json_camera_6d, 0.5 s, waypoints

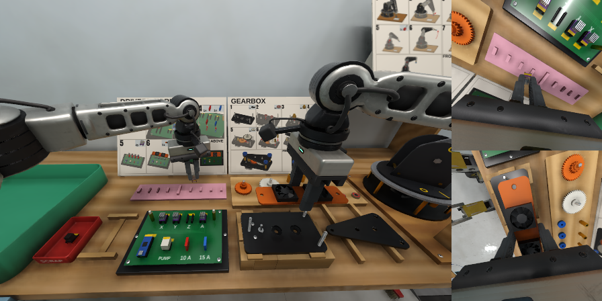R 155 91 314, 0 87 50, -2 -50 87, 45. L -103 78 478, 0 87 50, -94 16 -28, 11. Base. Camera 377, 0 -87 -50
{"right": {"position": [0.155, 0.091, 0.314], "rotation": [-1.000, 0.006, -0.020, -0.020, -0.497, 0.867], "gripper": 0.045}, "left": {"position": [-0.103, 0.078, 0.478], "rotation": [0.327, 0.474, -0.817, -0.945, 0.162, -0.284], "gripper": 0.011}, "base": [0.000, 0.000, 0.000]}

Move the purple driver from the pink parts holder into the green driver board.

{"right": {"position": [0.155, 0.091, 0.314], "rotation": [-1.000, 0.006, -0.020, -0.020, -0.498, 0.867], "gripper": 0.035}, "left": {"position": [-0.101, 0.066, 0.439], "rotation": [0.914, 0.199, -0.353, -0.405, 0.454, -0.794], "gripper": 0.000}, "base": [0.000, 0.000, 0.000]}
